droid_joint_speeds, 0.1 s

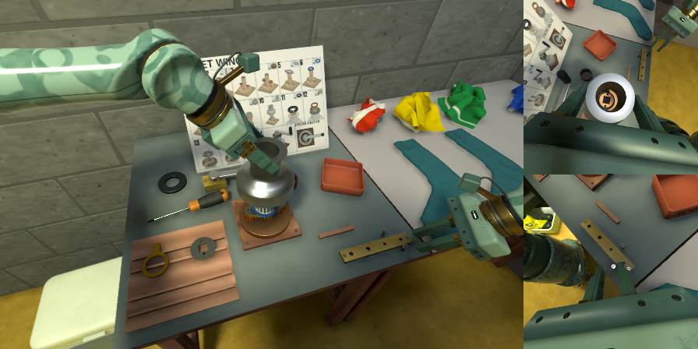R joints 87 72 -96 102 -81 61 -83, 470 -292 840, 8 57 -82, 99 -14 -1, 24. L joints 110 39 -96 108 -100 57 -14, 527 38 1000, 23 -57 -79, -92 -38 0, 78. Torso joints 260. Base. Head 6 46. Camera 180 8 1296, 69 7 -72, 10 -100 0

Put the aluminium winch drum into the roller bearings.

[0.00, 0.00, 0.00, 0.01, 0.00, 0.00, 0.00, 0.78, -0.26, 0.00, -0.10, 0.01, -0.23, -0.23, 0.11, 0.40, 0.000, 0.000, 0.000, 0.00, 0.00, 0.00]
